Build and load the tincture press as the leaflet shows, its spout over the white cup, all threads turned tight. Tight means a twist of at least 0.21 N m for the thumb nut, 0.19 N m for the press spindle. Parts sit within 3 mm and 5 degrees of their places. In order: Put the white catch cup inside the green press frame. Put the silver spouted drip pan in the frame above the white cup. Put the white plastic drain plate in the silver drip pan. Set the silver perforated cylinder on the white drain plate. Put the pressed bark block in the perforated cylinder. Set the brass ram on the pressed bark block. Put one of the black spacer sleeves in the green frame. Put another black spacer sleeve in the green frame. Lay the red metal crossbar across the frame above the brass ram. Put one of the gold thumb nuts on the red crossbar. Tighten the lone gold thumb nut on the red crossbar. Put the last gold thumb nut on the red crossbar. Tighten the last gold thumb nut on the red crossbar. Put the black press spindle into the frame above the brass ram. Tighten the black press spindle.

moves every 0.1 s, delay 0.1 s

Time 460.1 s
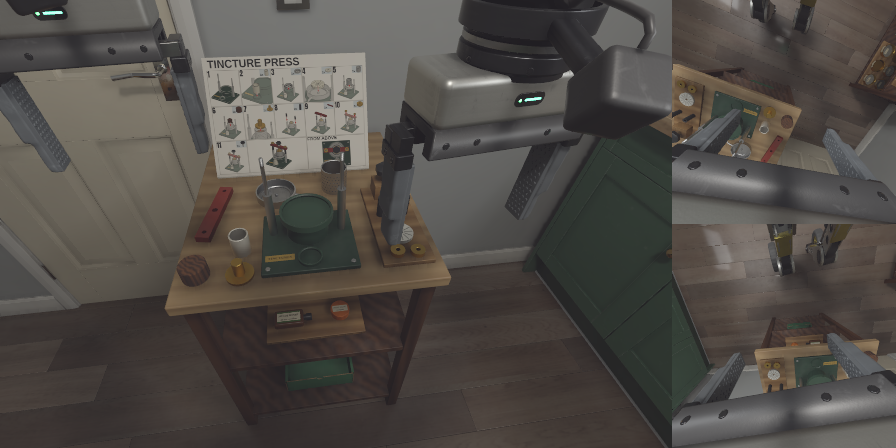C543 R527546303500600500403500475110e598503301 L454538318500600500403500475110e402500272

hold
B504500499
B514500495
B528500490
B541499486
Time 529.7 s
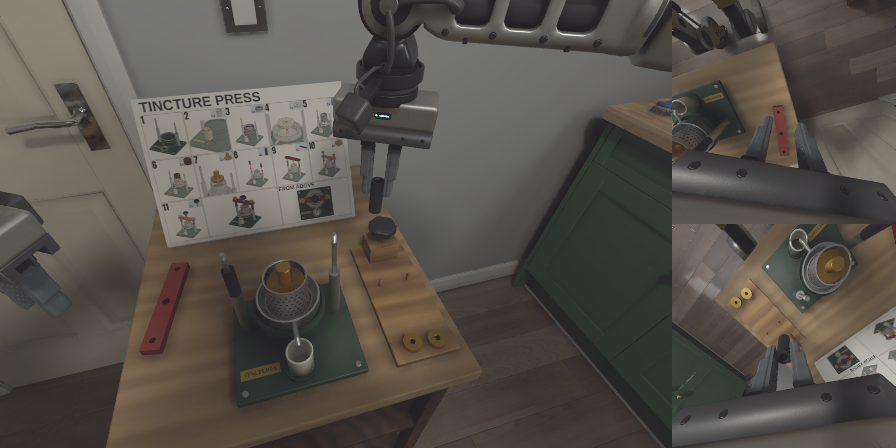C543 R513564340500600500404500527017e582512314 L421576303500600500404500527031e377524246

R468502480
R478505487
R489504494
R497501498
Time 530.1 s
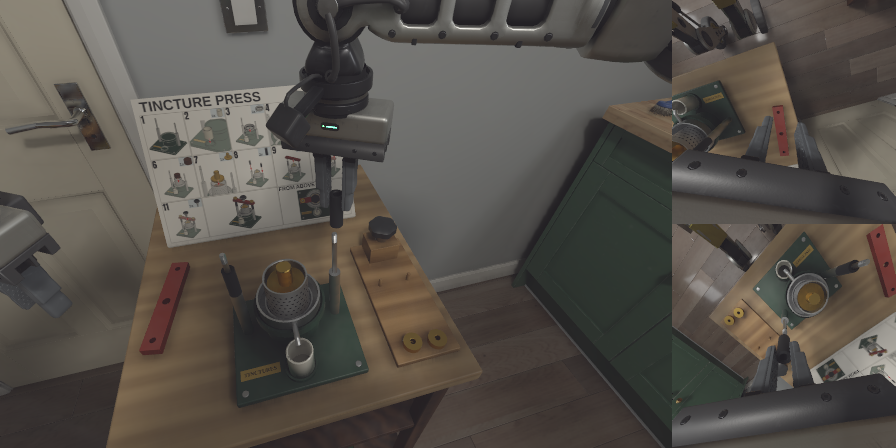C543 R501564332500600500404500527017e572510317 L421576303500600500404500527031e377524246

hold
hold
R501505501
R501510501
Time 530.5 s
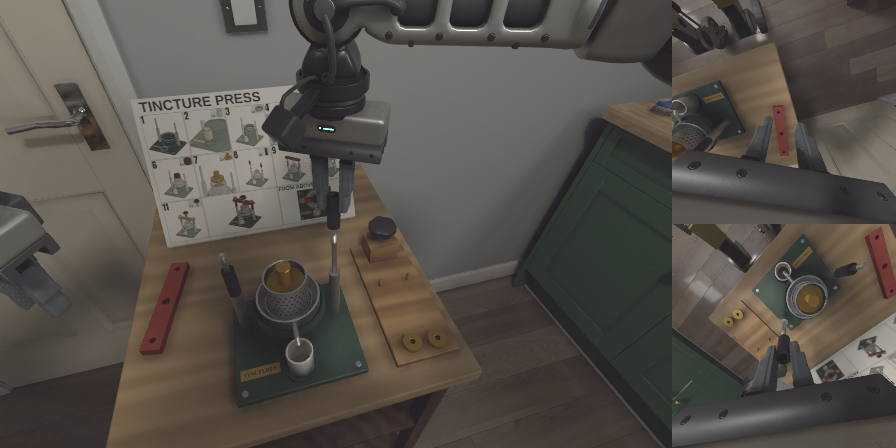C543 R501565332500600500404500527017e571510317 L421576303500600500404500527031e377524246

R501511500
R500510500
R500512500
R500516500e499504501
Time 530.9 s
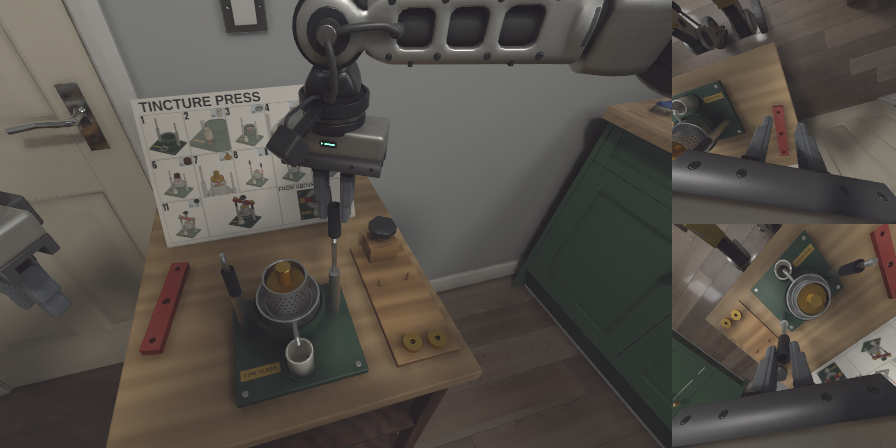C543 R501569332500600500404500527017e572512318 L421576303500600500404500527031e377524246

R500520500e500504501
R500521500e499508502
R500522500
R500523500
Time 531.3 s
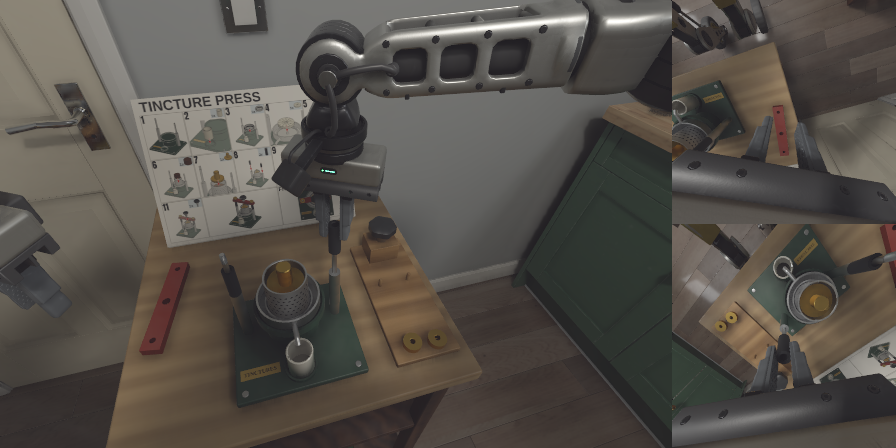C543 R501578332500600500404500527017e571514318 L421576303500600500404500527031e377524246

R500522500
R500521500
R500515500
R500508500
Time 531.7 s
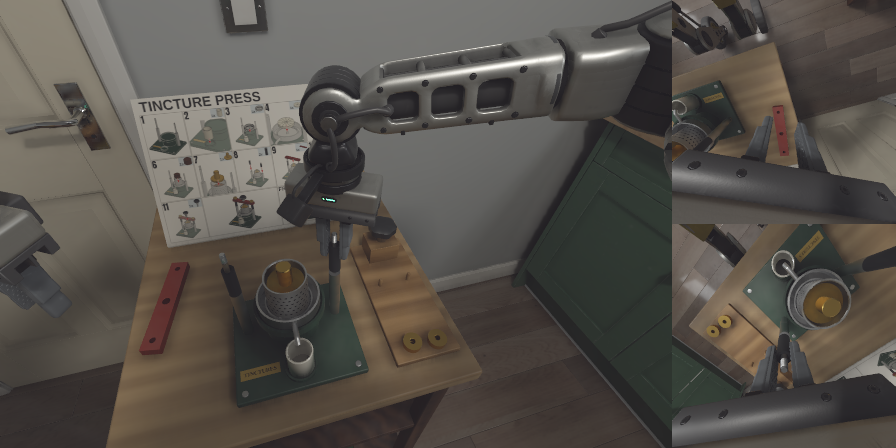C543 R501588332500600500404500527017e571519319 L421576303500600500404500527031e377524246

R500504500
hold
hold
R500500500500500500511
hold
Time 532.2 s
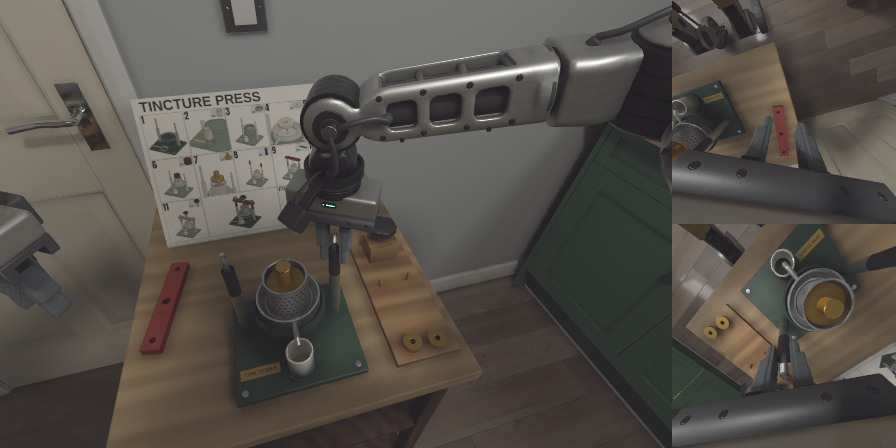C543 R501589332500600500404500527017e571520319 L421576303500600500404500527031e377524246

hold
hold
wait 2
R500492500 L500506505500498500500
R500483500 L501513511500497500503
